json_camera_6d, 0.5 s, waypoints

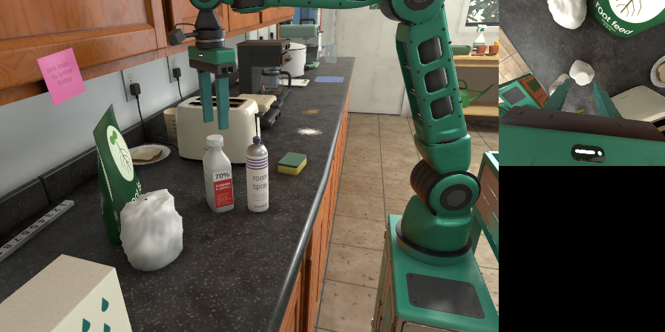R -80 -109 815, 3 90 43, -58 -34 74, 59. Camera 486, -4 -90 -43
{"arm": {"position": [-0.080, -0.109, 0.815], "rotation": [-0.811, 0.274, -0.517, -0.584, -0.338, 0.737], "gripper": 0.059}}

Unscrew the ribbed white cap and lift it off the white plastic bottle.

{"arm": {"position": [-0.083, -0.079, 0.825], "rotation": [-0.811, 0.274, -0.517, -0.585, -0.338, 0.737], "gripper": 0.031}}
